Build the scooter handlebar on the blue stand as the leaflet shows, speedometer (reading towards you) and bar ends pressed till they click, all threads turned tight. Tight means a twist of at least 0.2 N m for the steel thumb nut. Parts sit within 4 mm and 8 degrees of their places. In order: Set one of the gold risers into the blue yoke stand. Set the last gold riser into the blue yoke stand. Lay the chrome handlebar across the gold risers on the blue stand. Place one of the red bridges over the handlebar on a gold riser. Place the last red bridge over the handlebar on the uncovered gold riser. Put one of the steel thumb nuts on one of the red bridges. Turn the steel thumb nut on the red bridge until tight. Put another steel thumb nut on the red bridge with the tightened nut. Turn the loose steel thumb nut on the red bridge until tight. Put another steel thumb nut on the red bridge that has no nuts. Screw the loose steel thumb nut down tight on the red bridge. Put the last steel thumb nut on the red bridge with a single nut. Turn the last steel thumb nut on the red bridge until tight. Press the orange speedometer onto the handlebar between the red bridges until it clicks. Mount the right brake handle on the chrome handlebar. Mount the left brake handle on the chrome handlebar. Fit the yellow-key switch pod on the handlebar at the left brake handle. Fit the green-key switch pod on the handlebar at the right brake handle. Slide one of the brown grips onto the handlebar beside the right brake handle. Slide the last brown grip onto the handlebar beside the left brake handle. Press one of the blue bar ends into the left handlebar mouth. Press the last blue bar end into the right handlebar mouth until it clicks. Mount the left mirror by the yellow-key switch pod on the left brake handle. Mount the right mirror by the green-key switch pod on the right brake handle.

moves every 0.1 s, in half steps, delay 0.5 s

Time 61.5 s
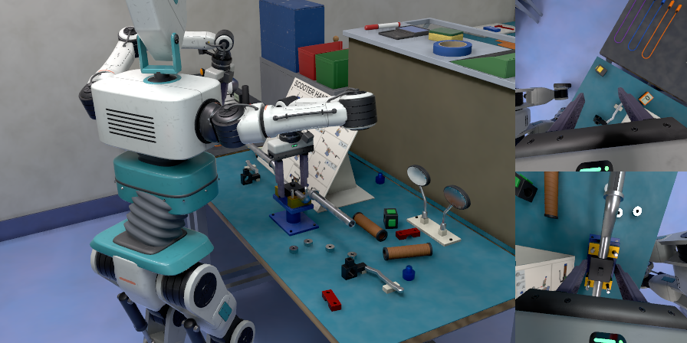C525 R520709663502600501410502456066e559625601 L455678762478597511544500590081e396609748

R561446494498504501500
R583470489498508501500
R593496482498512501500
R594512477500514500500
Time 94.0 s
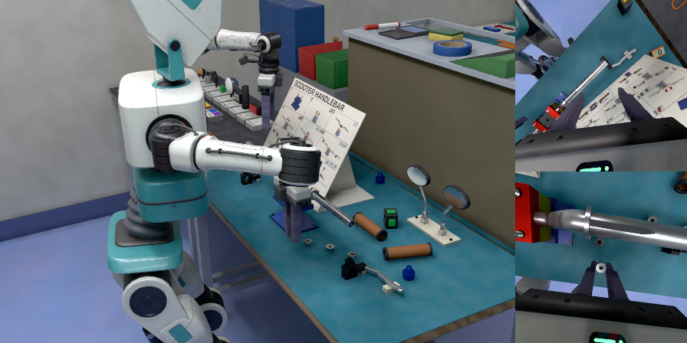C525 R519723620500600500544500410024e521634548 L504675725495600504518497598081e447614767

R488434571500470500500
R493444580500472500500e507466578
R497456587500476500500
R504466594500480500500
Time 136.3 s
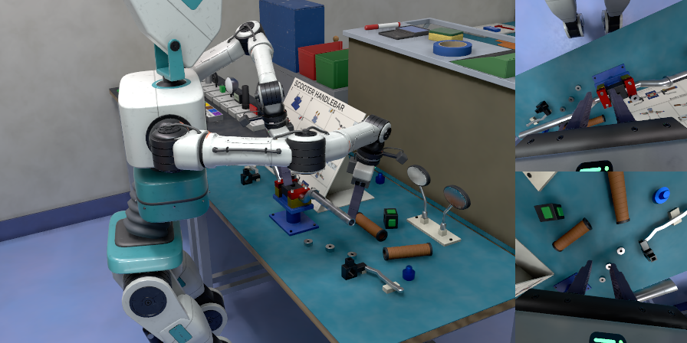C525 R560711622478597505484501401043e525635563 L516694645514599505476498597043e496603711

R500516481498472501500 L537572490500488494500
R499508492 L528554501498492494500
R501502497500498500500 L518534504
L509516503
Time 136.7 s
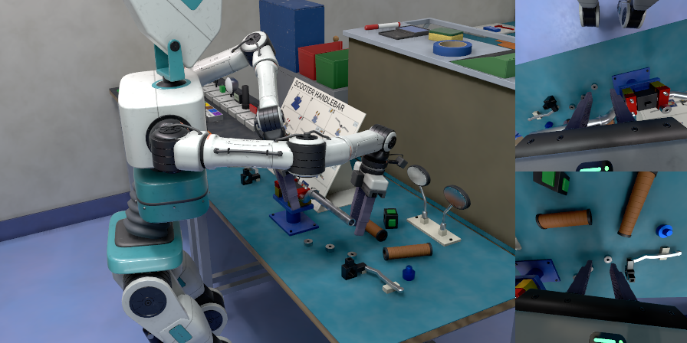C525 R561717613476597493531501405043e525638564 L520706628520597509462499593043e500609690

hold
hold
hold
hold
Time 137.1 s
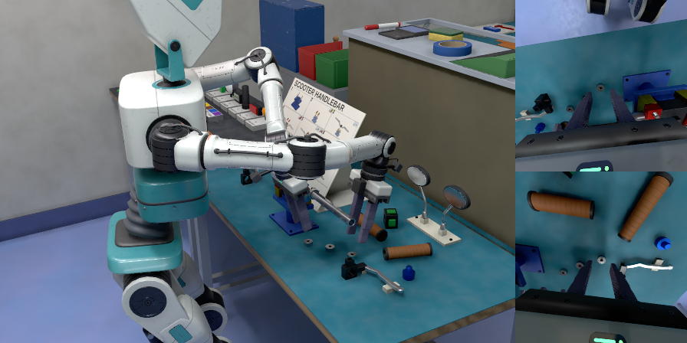C525 R561719610477597489543500410043e525639564 L526718627523597511457500590043e501616685

L503518501502500499500e504520501
L508536504e509546503
L510548505e508548499
L510550505500498500500e506546498
L508540504e504542501
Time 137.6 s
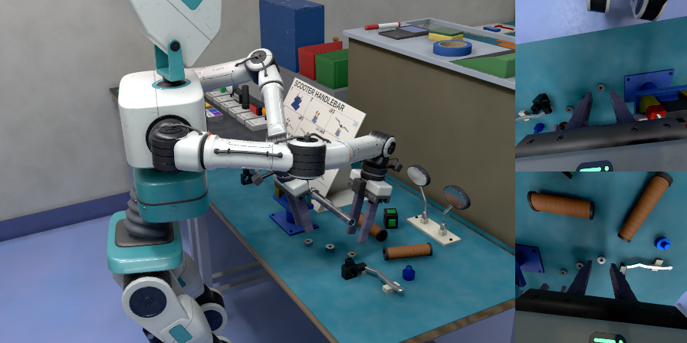C525 R561719610477597489543500410043e525639564 L527719627523597511457501590043e502617685

L506528504e503534503
L505514503e501516504
Le501506502
hold
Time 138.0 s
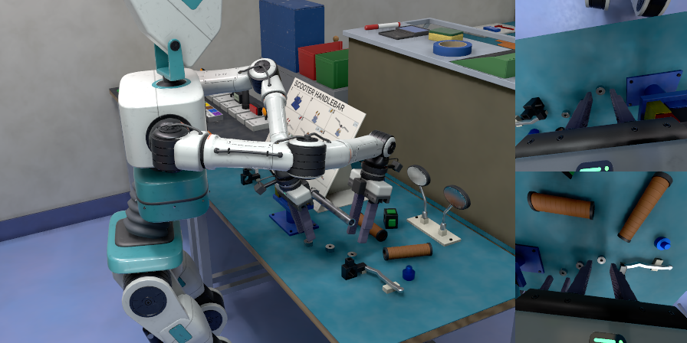C525 R561719610477597489543500410043e525638564 L529727628523597512456500590043e503625686

L500500500500500500460
R500500500 L500500500500500500460
L500500500500500500460
hold
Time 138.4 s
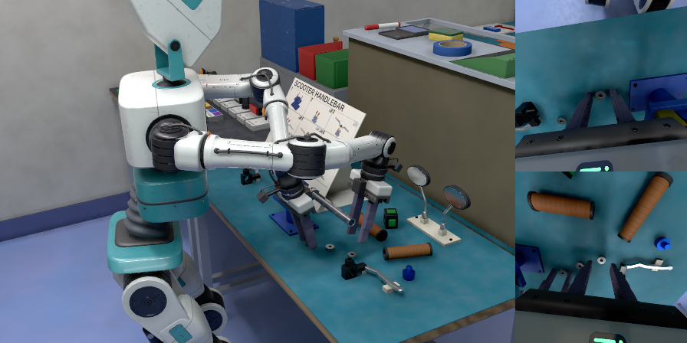C525 R561719610477597489543500410043e525639564 L530732629523597512456500590043e504632686

L500500500500500500474
hold
L500496500
L500480500
L500460500
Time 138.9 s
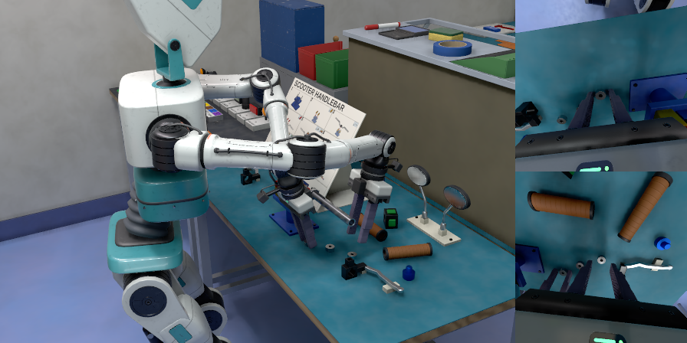C525 R561719610477597489543500410043e525638564 L530732629523597512456500590023e504632686

L500454500
L500460500
L498476501
L500492500
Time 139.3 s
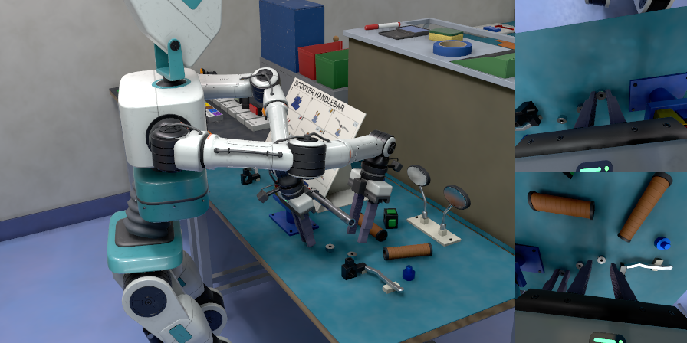C525 R561719610477597490543500410043e525638564 L530731629523597512456500590023e504631687

hold
hold
L484486503500498500500
L468470511500494500500
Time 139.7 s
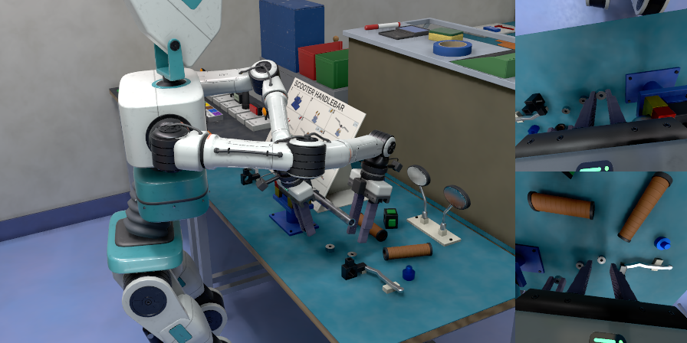C525 R561719610477597490543500410043e525638564 L530723629523597512456500590023e504626688

L453452518500488500500
L441438526501482502500
L441430538501476502500
L449428550501470502500
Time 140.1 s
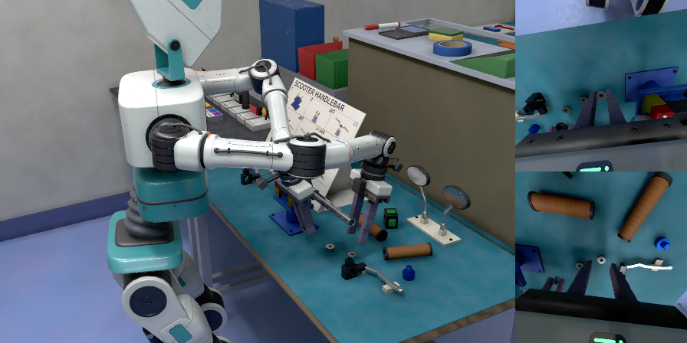C525 R561719610477597490543500410043e525638564 L528721629523597512455500590023e503625689

L461432566501466502500
L471440579503466501500
L484454592503470501500
L494466597501474502500
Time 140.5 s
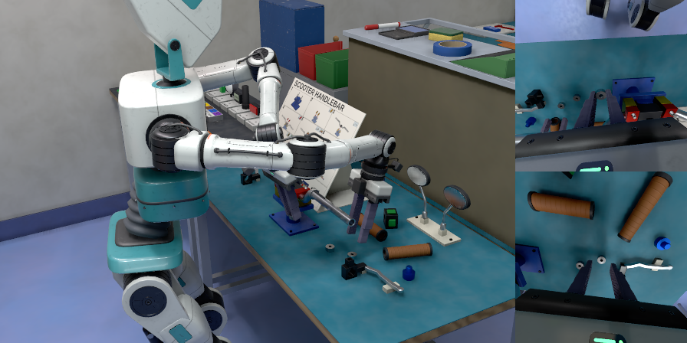C525 R561719610477597490543500410043e525638564 L517708635522597514444500583023e502615695

L500482597500478500500e467482585
L504496589502482499500
L502514558503488501500
L501526529
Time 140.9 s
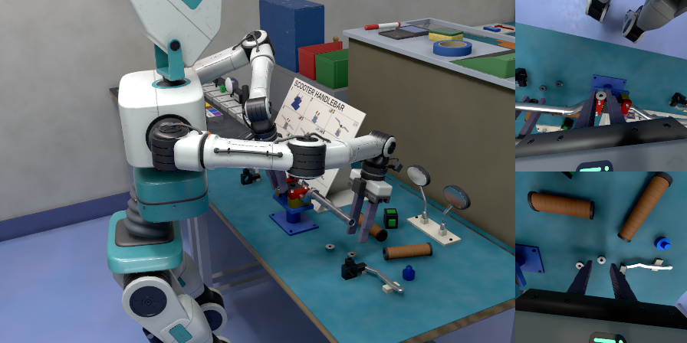C525 R561719610477597490543500410043e525638564 L510695651518597519426500567023e497606710

L503518509
L501506502
L499500498
hold
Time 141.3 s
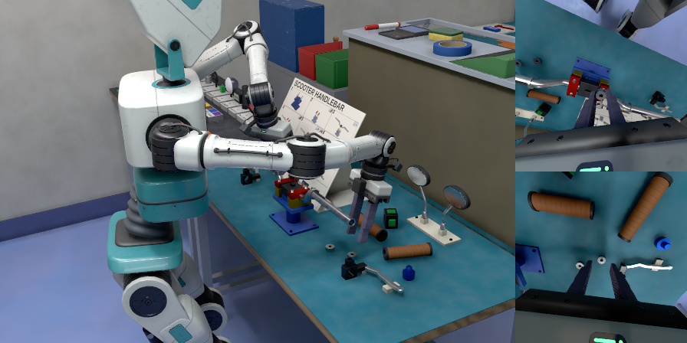C525 R561719611477597490543500410043e525638564 L510694669514597521418500557023e491605726

hold
hold
L500502500
L502506499499498498500
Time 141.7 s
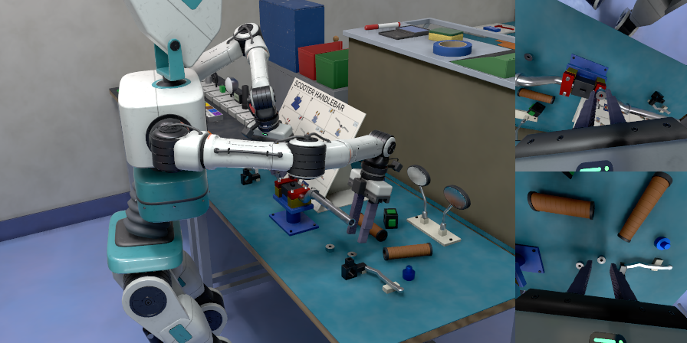C525 R561719610477597490543500410043e525638564 L511697671514597522417499556023e492606726

L502508499497498499500
L500506500
L501506502
L500508500
L500508500
L500508500
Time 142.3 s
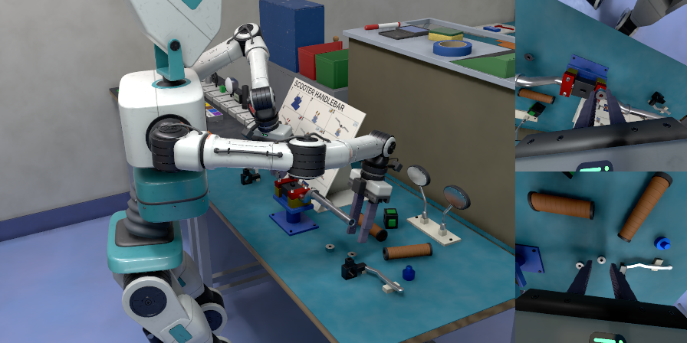C525 R561719610477597490543500410043e525638564 L511697670515597521417500556023e492607726

L501506497
hold
L500500500500500500500
hold
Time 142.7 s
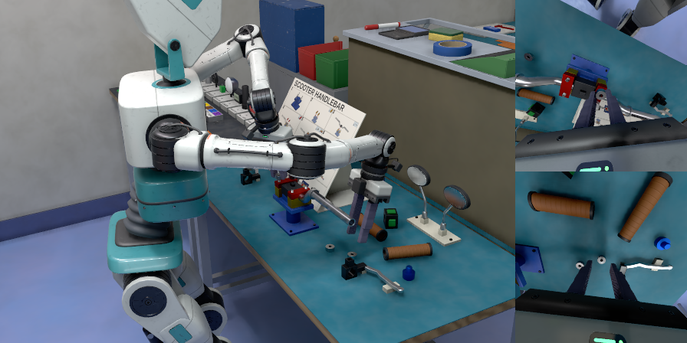C525 R561719610477597489543500410043e525638564 L511699671515597521417500556023e492607727

hold
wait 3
L501500497499506498500
L503500497497530499500
L503502495497558499500
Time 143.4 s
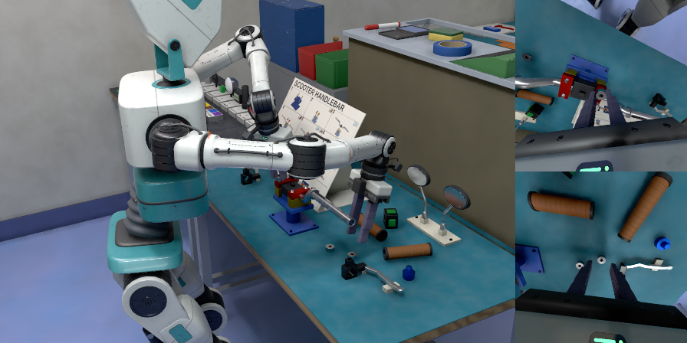C525 R561719610477597489543500410043e525638564 L511699671514597521417500556023e492608726

L503502495499570498500
L503502495499572498500
L503502495497572499500e475500540
L502502493497574499500
L502502493499574498500
